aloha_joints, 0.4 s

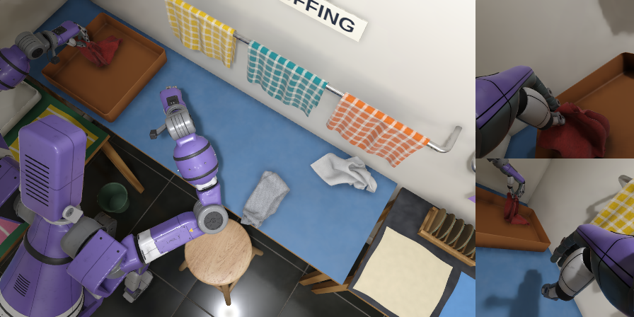R joints 124 34 -48 98 83 -77 8, 588 -35 1007, 17 22 -96, 59 76 28, 40, tips 15 19 124, 21 74 125, 4 75 125, -12 75 122. L joints 131 77 -77 89 77 -48 15, 650 441 924, 37 -1 -93, -93 1 -37, 1, tips 17 -36 126, 21 -53 126, 9 -52 126, -13 -47 122. Torso joints 217. Base. Camera 209 -551 2126, 30 19 -93, 57 -82 1
[2.288, 1.341, -1.352, 1.556, 1.342, -0.831, 0.267, 0.01, 0.017, -0.036, 0.126, 0.021, -0.053, 0.126, 0.009, -0.052, 0.126, -0.013, -0.047, 0.122, 2.170, 0.598, -0.843, 1.703, 1.448, -1.339, 0.142, 0.42, 0.015, 0.019, 0.124, 0.021, 0.074, 0.125, 0.004, 0.075, 0.125, -0.012, 0.075, 0.122, 0.217, 0.000, 0.000, 0.000]

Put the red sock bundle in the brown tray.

[2.350, 1.253, -1.467, 1.446, 1.295, -0.807, 0.328, 0.00, 0.021, -0.079, 0.103, 0.018, -0.027, 0.114, 0.005, -0.040, 0.119, -0.013, -0.048, 0.121, 2.174, 0.596, -0.841, 1.701, 1.449, -1.342, 0.143, 0.42, 0.015, 0.019, 0.124, 0.021, 0.075, 0.125, 0.004, 0.075, 0.125, -0.012, 0.075, 0.122, 0.215, 0.000, 0.000, 0.000]
